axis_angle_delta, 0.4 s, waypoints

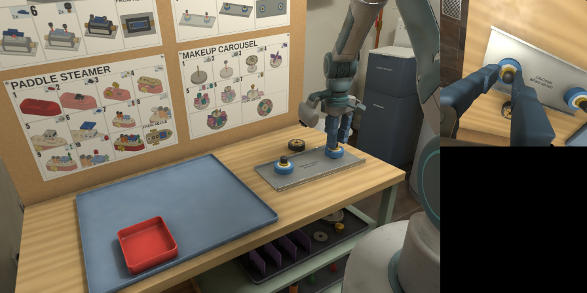R 492 -379 59, 0 0 -100, 13 99 0, 29. Camera -20 404 528, 73 -51 -46, -60 -80 -8

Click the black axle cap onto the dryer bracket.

position: 0.5 0.3 1.8; rotation: 0.05 -1.00 -0.02 0.3
